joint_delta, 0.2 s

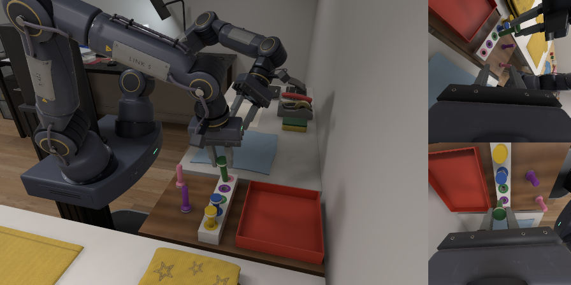R joints -12 22 -12 91 -3 61 92, 495 -196 151, 9 23 -97, -100 1 -10, 27. L joints 6 51 42 68 -5 76 -19, 503 -40 186, -29 -65 -70, -65 -41 64, 44. Torso joints 431. Base. Camera 623 -733 529, -23 83 -51, 97 26 -1

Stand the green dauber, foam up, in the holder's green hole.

R449540474480422536569473 L500500500500500500500500 B500500500
